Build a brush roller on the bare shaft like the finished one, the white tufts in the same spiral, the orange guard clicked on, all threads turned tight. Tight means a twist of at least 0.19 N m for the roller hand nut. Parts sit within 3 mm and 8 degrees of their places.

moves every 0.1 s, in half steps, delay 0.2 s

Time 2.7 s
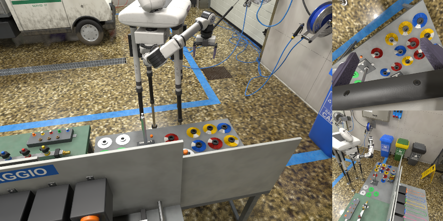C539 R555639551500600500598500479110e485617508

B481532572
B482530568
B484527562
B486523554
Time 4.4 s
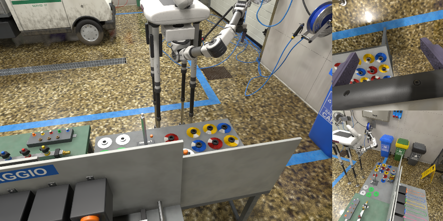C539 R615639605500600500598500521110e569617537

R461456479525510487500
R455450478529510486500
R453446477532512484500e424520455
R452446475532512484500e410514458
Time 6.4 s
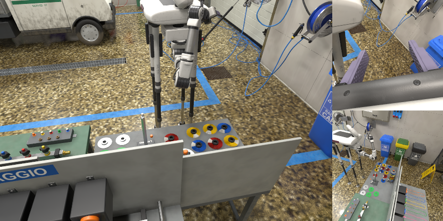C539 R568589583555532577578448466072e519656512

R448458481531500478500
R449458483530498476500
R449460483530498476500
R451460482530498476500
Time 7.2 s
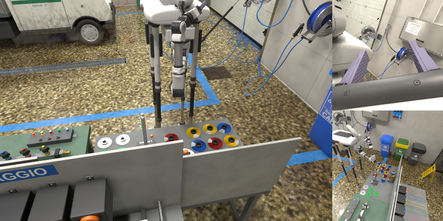C539 R545569574555473579559445440072e515675514

R450466485527496473500e511532508
R448468486527498473500e511528508
R445470485527498473500e506528508
R445472485527496473500e502528508
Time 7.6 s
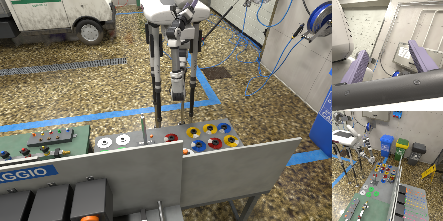C539 R535563571548450572551448431072e515682516

R446474487526496471500
R446476487526496471500
R445478489526496471500
R445480489525496470500
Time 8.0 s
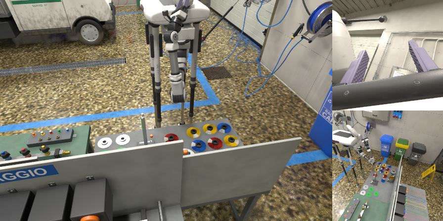C539 R522556568532426559541454421072e515688518

R445482488523496470500
R445486488522496469500
R443490488522496469500
R443492488521494467500
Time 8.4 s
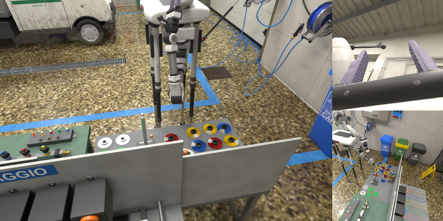C539 R510551565513412545534462414072e513691520

R441496489520494468500
R441502489517494467500
R440506488516494465500
R441510489513494464500
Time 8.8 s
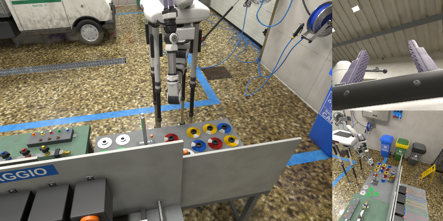C539 R497550563489405530529468410072e508693521

R441516489512494465500
R440524488511492463500
R440530488507492461500
R445536488501492462500
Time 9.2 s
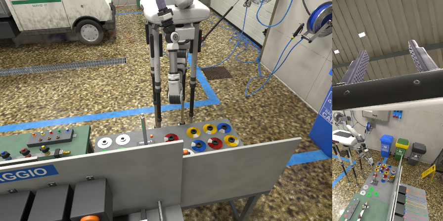C539 R484552560464409520525471408072e511691520

R446542487499492462500
R447548484496492462500
R450552485493492463500e583484505
R454556485490492462500e575486507
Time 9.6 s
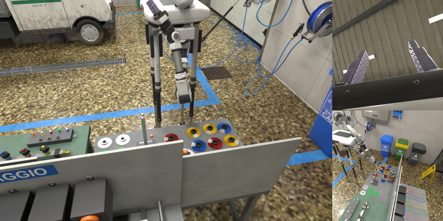C539 R472560557439422514522467408072e527689518

R456558484488494463500e567482509
R464550487487494470500e553488507
R475538490490496480500
R487522496495498489500
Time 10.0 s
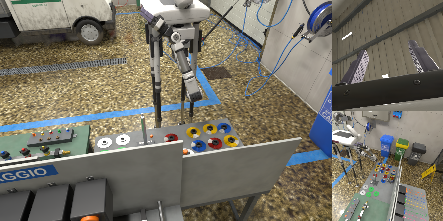C539 R463570555422439515517457411072e543686520

hold
hold
hold
hold
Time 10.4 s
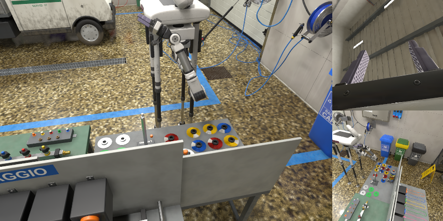C539 R458577553415451516513450415072e546685521

R494514496495500494500
R487530496487498487500
R480546492479496481500
R477558489475496477500
R474564488472496476500
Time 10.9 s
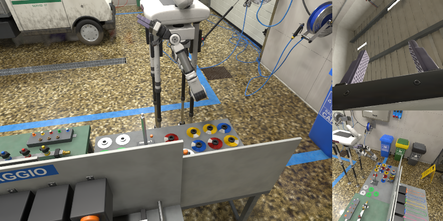C539 R457580552412455517511445417072e547685521

R474566488470496475500
R476568487470496475500
R475568486472494476500
R475568486472494476500e514494502
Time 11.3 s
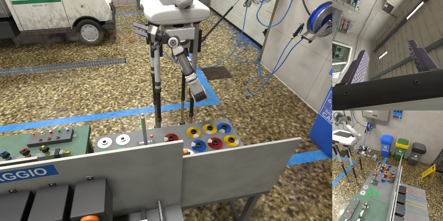C539 R451593550406475522503428430072e548687522

R474570484471494474500
R476570483471494474500
R478572482470496477500
R478574482470496477500
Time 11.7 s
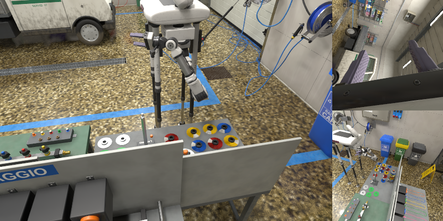C539 R446608547402497521491416447072e549687522

R477576480472494476500e512488501
R477576480471494474500
R479578479471496474500
R478580478472496476500
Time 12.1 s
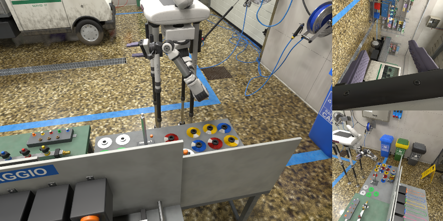C539 R441624543403519516477409465072e551686523

R479580475470496477500
R479582475470496475500e505486497
R479584475471496474500e504484496
R480586474472496476500e501488497
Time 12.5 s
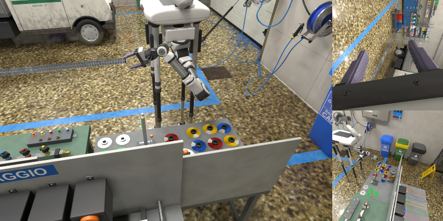C539 R436641538408538507461409485072e551685522

R481586471472496476500
R483588470470496475500
R483590470470496475500
R482592469472496476500
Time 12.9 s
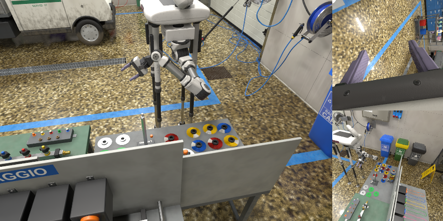C539 R432660532416555494445416502072e552683522

R484592468472496476500
R486594467470498477500
R487594464470498477500
R486596462470498477500
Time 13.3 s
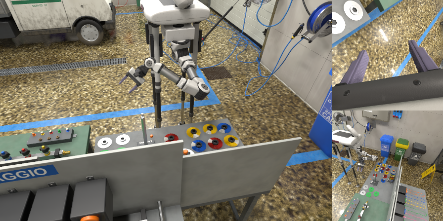C539 R428680525428566479431430518072e550682521

R486598462470498477500e473492491
R489598461470498477500
R492598462470498477500
R492600462470498477500
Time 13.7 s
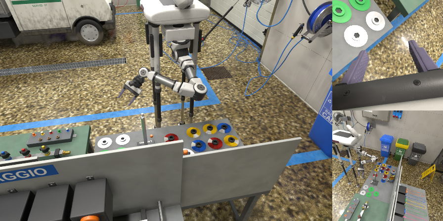C539 R425701517440571463420448530072e546682519

R493600459470498477500
R495598458470498477500
R497596459470500477500
R497590463471502479500
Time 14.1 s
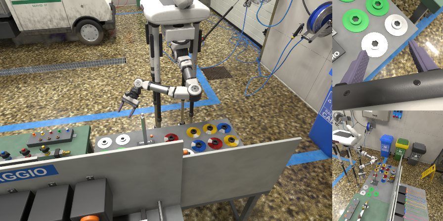C539 R423720510452571448413468538072e539683518

R499578467476502483500
R501558475482500487500
R501538484488500490500
R499520494
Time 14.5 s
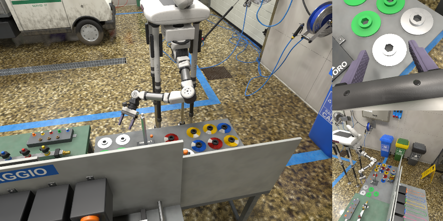C539 R422740501463565434410492543072e530687518

R501506497497500499500
hold
hold
R485520483500500500488
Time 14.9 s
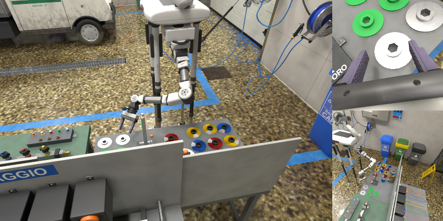C539 R422747498466561429410500543072e528688518

R473540469
R474550471
R483546479
R491534491
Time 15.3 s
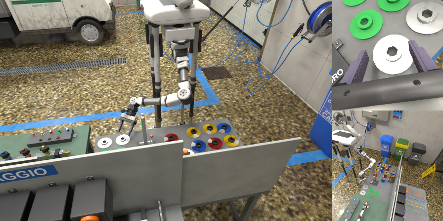C539 R419751494466561429410500543072e525690519

R496522496
R500512500
R500504500
hold
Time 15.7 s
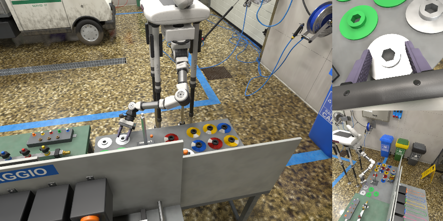C539 R417759491466561429410500543060e522693520

R500500500502500499460
R500500500502500499460
R500498500500500500460
hold
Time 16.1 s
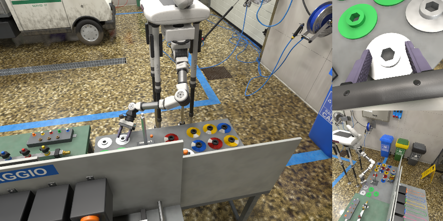C539 R417759492466562429410500543060e522693520

R500500500500500500460
R500500500500500500490
R500500500500500500490
R500500500500500500490
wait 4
R502480499
R502456499
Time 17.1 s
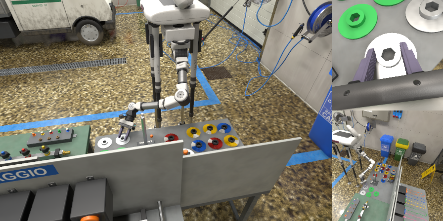C539 R417759491466562429410500543043e522693520

R504432496
R508414494
R513400491
R518396491
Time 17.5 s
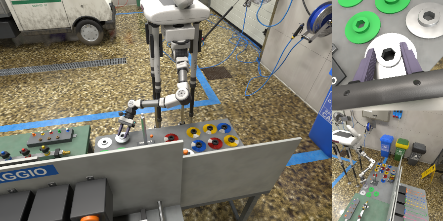C539 R417751491466562429410500543043e523689518

R522394487500498500500
R524394486e530438487
R526396485e533436490
R530396483
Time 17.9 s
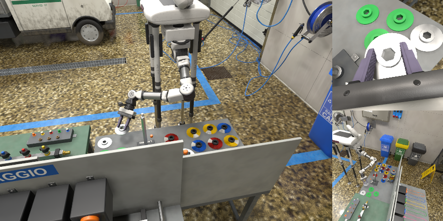C539 R421729489466562429410500543043e529678515

R531396482
R533398481500498500500
R537400479
R542402477
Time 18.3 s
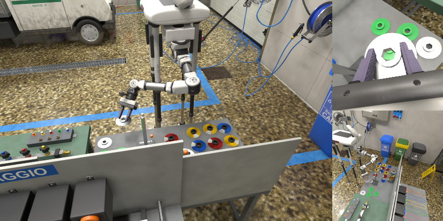C539 R427706486467562429409500542043e537665514

R548406476498498501500
R555412472
R566424467500498500500
R577440461
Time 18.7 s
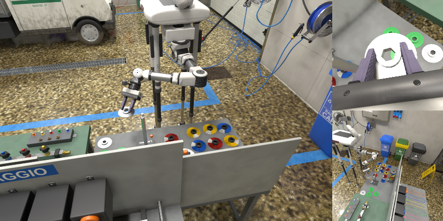C539 R435687482467562429409500542043e546654516

R580466458
R574492461500498500500
R556506470
R538510481
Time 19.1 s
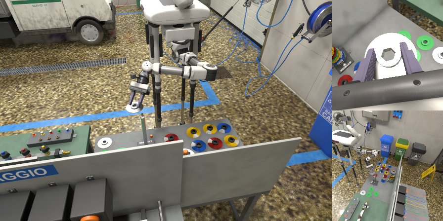C539 R450673475468562428409500541043e561649522

R520508490
hold
hold
hold
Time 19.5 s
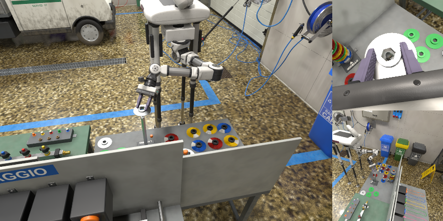C539 R461674469469562428408500540043e568651526

R498504492
R496508484
R496522488
R498532496
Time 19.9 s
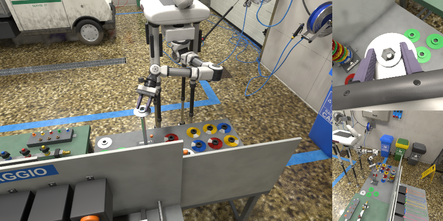C539 R461674467469562428408500540043e568652526

R500534500498502501500
R500532500
R500530500500500500500
R500528500
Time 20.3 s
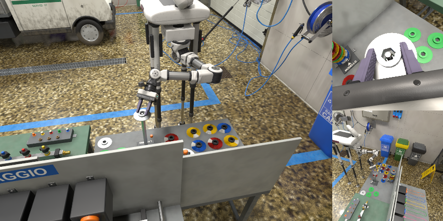C539 R461680466468562428409500540043e568655525

R501538502
R499556503
R498578501
R498592501
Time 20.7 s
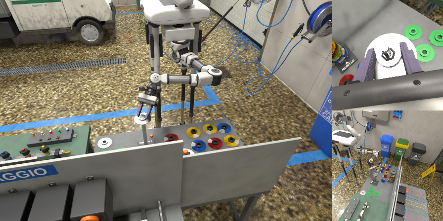C539 R461689466468561428408500540043e568659526

R498600501
R498600501
R499600503
R499600503
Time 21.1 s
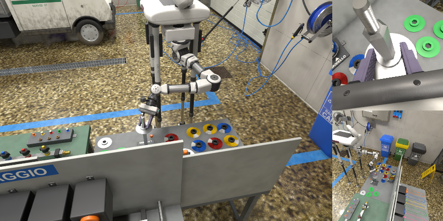C539 R461709466468561428408500540043e569670527

R499600503
R498598501
R498600501
R496598502
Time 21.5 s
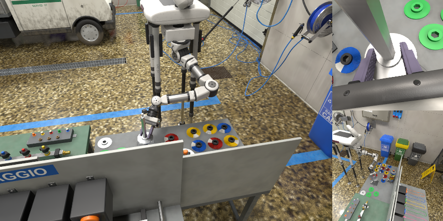C539 R461730466468561428408500540043e568683530

R497582504
R497560504
R497538504
R496520502501500502529
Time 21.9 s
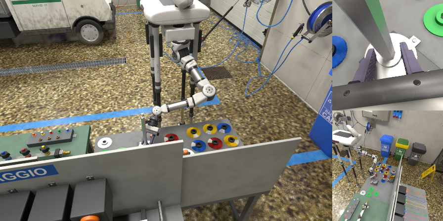C539 R461748466469561428408501540043e565693533

hold
R496498502
hold
R502496499
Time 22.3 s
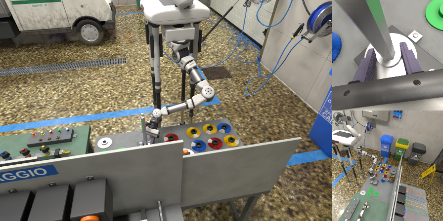C539 R461753466468561428408500540048e564697534

hold
hold
hold
hold
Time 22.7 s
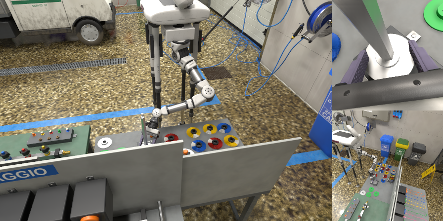C539 R461753467468561428408500540072e564696534

R511490513500494500500
R527480527500488500500
R549476536500482500500
R572476536500474500500
R590478533500470500500
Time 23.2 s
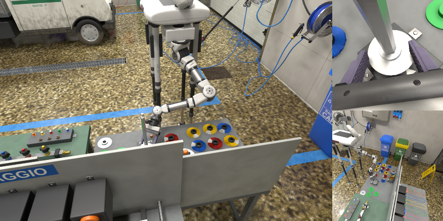C539 R465750470472561426406500535072e566697535

R601482528502468499500
R608486520502468499500
R611492516500468500500
R612494513500470500500e550500560
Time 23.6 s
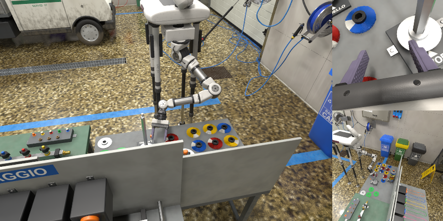C539 R484746477489562422401500514072e576697544

R612496513499472498500
R611496512499472498500
R610496510500472500500
R610496510502472499500
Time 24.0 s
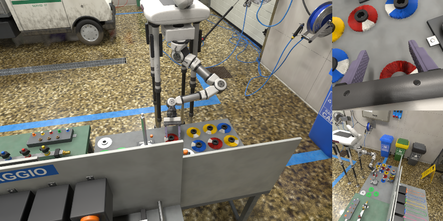C539 R508744480506561421400500492072e588697557

R609496508502472499500e532490555
R600500503500472500500
R589502500500474500500
R567506495500480500500
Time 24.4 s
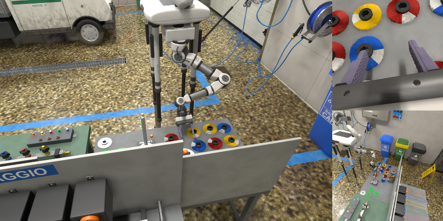C539 R532743482522562425404500472072e596693569

R541508493500486500500
R519506493499492498500
hold
hold
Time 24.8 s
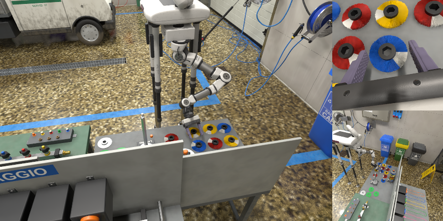C539 R544745481532562428409500459072e599693575

hold
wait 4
R511522486501500502488
R521544471
R520554472
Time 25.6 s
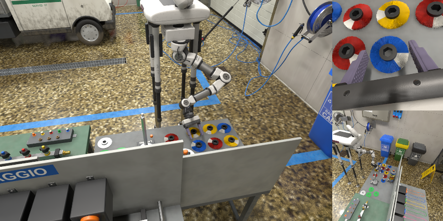C539 R544745481533561428409500459072e599693574

R513550482
R507538492
R504524498
R500510500
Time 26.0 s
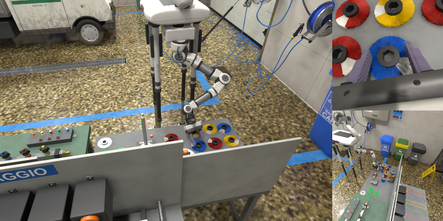C539 R548755476532562428409499459060e597696574

R500502500
hold
R500500500500500500460
R500500500500500500460
R500500500500500500460
hold
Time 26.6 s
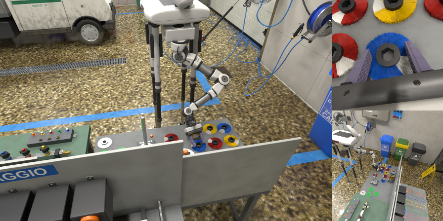C539 R549758475532562428409499459060e596697574

R500500500500500500460
R500500500500500500490
R500500500500500500490
R500500500500500500490
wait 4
R497478499499504498500
R491456500499510498500
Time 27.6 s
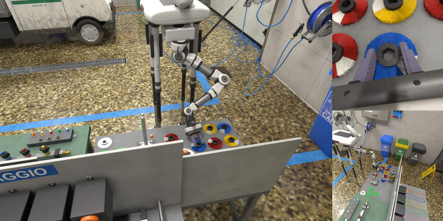C539 R549758475532562428409499459042e596697574

R479432499500516500500e519462502
R468418498500520500500e519456497
R454408498500524500500
R443404497500526500500
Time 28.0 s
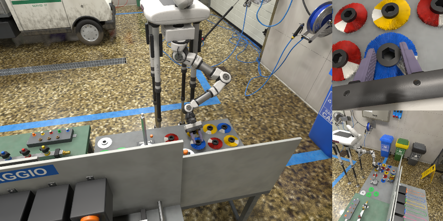C539 R546750475528561426406500465042e599692574

R437404496500528500500
R433406496500528500500
R433408496500528500500
R430408495500528500500
